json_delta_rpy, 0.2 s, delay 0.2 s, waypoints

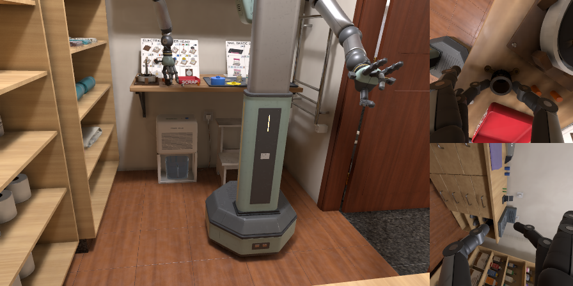R -694 -149 1046, -92 25 -30, -32 -6 95, 44, tips 0 -31 145, 23 102 129, 0 30 147, -23 102 129. L 432 494 896, -1 -1 -100, 86 50 -1, 37, tips 0 28 145, 23 -78 145, 0 -27 147, -23 -78 145. Base. Camera -1508 470 1220, 92 -14 -37, -14 -99 4

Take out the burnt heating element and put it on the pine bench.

{"right": {"position": {"x": -0.6, "y": -0.4, "z": -0.5}, "rotation": {"roll": 0.1, "pitch": -0.4, "yaw": 0.0}, "thumb": {"thumb_x": 0.0, "thumb_y": -1.0, "thumb_z": -0.3}, "index": {"index_x": 0.0, "index_y": -0.1, "index_z": 0.1}, "middle": {"middle_x": 0.0, "middle_y": -0.1, "middle_z": -0.6}, "ring": {"ring_x": 0.0, "ring_y": -0.6, "ring_z": 0.6}}, "left": {"position": {"x": -0.3, "y": 0.0, "z": 0.7}, "rotation": {"roll": 0.0, "pitch": -0.2, "yaw": 0.0}, "grip": 0.37, "thumb": {"thumb_x": 0.0, "thumb_y": 7.6, "thumb_z": 0.0}, "index": {"index_x": 0.0, "index_y": -8.0, "index_z": -4.0}, "middle": {"middle_x": 0.0, "middle_y": -7.2, "middle_z": -0.1}, "ring": {"ring_x": 0.0, "ring_y": -8.0, "ring_z": -4.0}}, "base": {"forward": -0.1, "left": 0.0, "turn_left": 0.0}}
